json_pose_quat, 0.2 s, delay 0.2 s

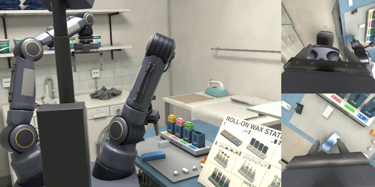R 332 -330 140, 32 -19 -93, -51 -86 0, 58. L 374 -55 457, 0 0 -100, 0 -100 0, 110. Base. Camera -1096 -148 622, 98 -10 -20, -11 -99 -4
{"right": {"position": [0.332, -0.330, 0.140], "rotation": [0.052, 0.947, -0.259, 0.183], "gripper": 0.058}, "left": {"position": [0.374, -0.055, 0.457], "rotation": [0.001, -1.000, 0.000, 0.001], "gripper": 0.110}, "base": [0.000, 0.000, 0.000]}

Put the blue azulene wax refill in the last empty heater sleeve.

{"right": {"position": [0.325, -0.317, 0.126], "rotation": [0.100, 0.887, -0.387, 0.231]}, "left": {"rotation": [0.001, -1.000, 0.000, 0.000]}}
